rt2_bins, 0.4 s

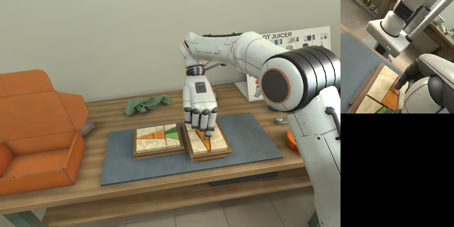R 520 247 68, -1 5 -100, -98 -18 0, 32, tips 21 29 177, 21 103 178, 9 62 105, -14 57 94, -30 55 85. Base. Camera -57 293 571, 80 10 -59, 6 -99 -8

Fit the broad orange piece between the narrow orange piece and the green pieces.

0 118 101 161 117 125 95 175 128 123 128 128 135 128 128 128 128 128 128 128 128 128 128 128 128 128
